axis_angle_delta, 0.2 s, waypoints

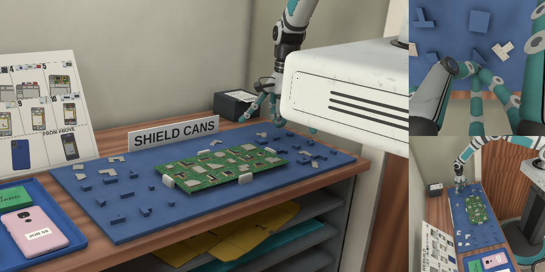R 579 -381 63, 0 0 -100, 51 -86 0, 6, tips 0 -11 145, 102 -33 139, 6 8 146, -8 9 146, -98 -32 141. Base. Camera -129 623 474, 66 -66 -36, -69 -72 5

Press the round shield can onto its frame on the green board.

position: -2.3 5.6 0.0; rotation: 0.05 0.07 1.00 6.5; gripper: 0.0; thumb: 0.0 0.2 -0.1; index: 0.1 -0.1 -0.1; middle: -0.2 -0.1 -0.1; ring: 0.2 -0.2 -0.1; little: -0.2 -0.1 -0.2
base: 0.0 0.0 0.0
